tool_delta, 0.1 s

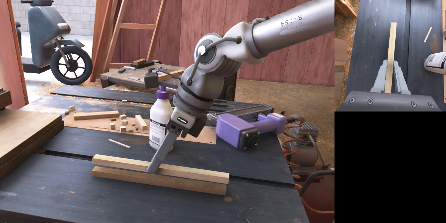R -11 308 501, -41 91 8, 18 0 98, 17. Camera 1134, 1 37 93, 100 -4 0

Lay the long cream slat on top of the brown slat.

R499500502500500500483
